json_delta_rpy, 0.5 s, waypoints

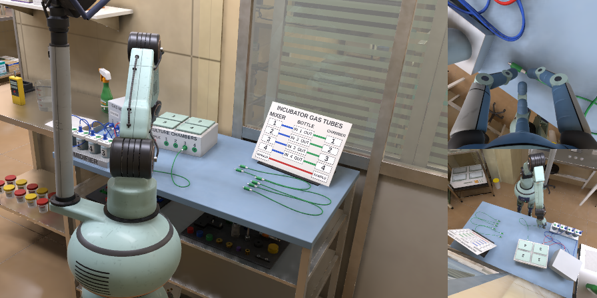R 428 286 44, 0 25 -97, -2 -97 -25, 19, tips 0 -18 147, 15 9 147, -15 9 146. Base. Camera -1013 -704 897, 84 35 -42, 41 -91 5

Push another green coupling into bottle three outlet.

{"arm": {"position": {"x": -2.8, "y": 16.6, "z": -19.7}, "rotation": {"roll": 0.5, "pitch": 0.4, "yaw": 5.1}, "thumb": {"thumb_x": 0.0, "thumb_y": -0.3, "thumb_z": 0.0}, "index": {"index_x": -0.3, "index_y": -0.4, "index_z": 0.1}, "middle": {"middle_x": -0.2, "middle_y": 0.2, "middle_z": 0.2}}}
